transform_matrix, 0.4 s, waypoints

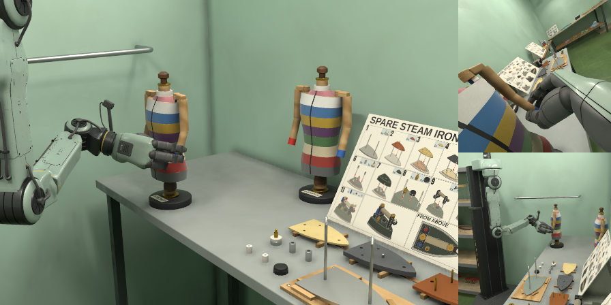R 399 324 176, 81 48 -33, 51 -86 -1, 15, tips 20 37 149, 31 70 151, 8 71 149, -14 52 68. Base. Camera 480 -1196 598, 4 96 -27, 100 -5 -2
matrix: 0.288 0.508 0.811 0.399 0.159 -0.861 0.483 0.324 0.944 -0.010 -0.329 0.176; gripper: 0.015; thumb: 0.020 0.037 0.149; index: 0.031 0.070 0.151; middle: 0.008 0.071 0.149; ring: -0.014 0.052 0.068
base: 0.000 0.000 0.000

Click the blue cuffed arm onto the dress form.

matrix: 0.290 0.508 0.811 0.398 0.161 -0.861 0.482 0.325 0.943 -0.010 -0.332 0.170; gripper: 0.000; thumb: 0.025 0.075 0.133; index: 0.027 0.049 0.142; middle: 0.007 0.057 0.142
